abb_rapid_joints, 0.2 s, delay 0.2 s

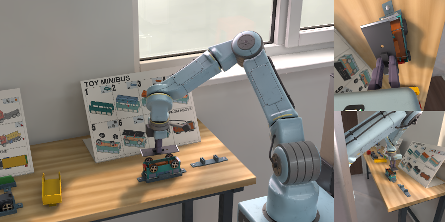R joints -82 -54 -114 110 -83 69 -15, 330 -410 100, 0 -8 -100, 10 99 -8, 12. Torso joints 502. Camera 876 1131 1016, -32 -85 -43, -94 35 0
MoveAbsJ [-81.7,-53.6,-114.2,110.4,-83.3,69.0,-15.3], vmax, fine, tool0;
g_MoveTo 12.5;
Set_torso [501.9];

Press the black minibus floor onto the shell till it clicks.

MoveAbsJ [-81.9,-53.2,-113.9,115.4,-86.1,65.9,-13.4], vmax, fine, tool0;
g_MoveTo 0.0;
